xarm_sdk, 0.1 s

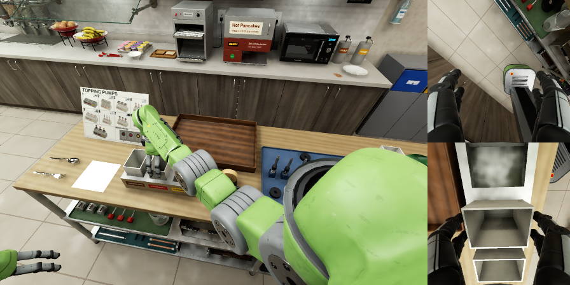R 677 -156 141, 0 0 -100, -73 69 0, 118, tips 18 -67 147, 18 66 147, -18 66 147, -18 -66 147. L 470 318 189, 0 0 -100, 0 -100 0, 126, tips 18 74 147, 18 -74 147, -18 -74 147, -18 74 147. Base. Head -35 45. Camera 102 -46 804, 58 -41 -71, -57 -82 0
right.set_servo_cartesian([677.5, -156.0, 141.1, -180.0, 0.0, -133.4])
right.set_gripper_position(793)
right.move_thumb(18.1, -67.5, 147.0)
right.move_index(18.4, 66.2, 147.1)
right.move_middle(-18.4, 66.2, 147.1)
right.move_ring(-18.4, -66.3, 147.1)
left.set_servo_cartesian([470.3, 317.9, 188.6, -179.9, 0.0, -0.1])
left.set_gripper_position(850)
left.move_thumb(18.4, 74.0, 146.6)
left.move_index(18.4, -74.1, 146.5)
left.move_middle(-18.4, -74.1, 146.5)
left.move_ring(-18.4, 74.1, 146.5)
base.move(0.0, 0.0, 0.0)
head.move(-35.0, 45.0)

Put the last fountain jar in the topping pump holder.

right.set_servo_cartesian([678.1, -155.7, 174.0, -179.9, 0.1, -133.4])
right.set_gripper_position(801)
right.move_thumb(18.1, -67.5, 147.3)
right.move_index(18.4, 66.7, 146.8)
right.move_middle(-18.4, 66.7, 146.8)
right.move_ring(-18.4, -66.8, 146.8)
left.set_servo_cartesian([470.2, 318.0, 188.7, -179.8, 0.0, -0.1])
base.move(0.1, 0.1, 0.0)
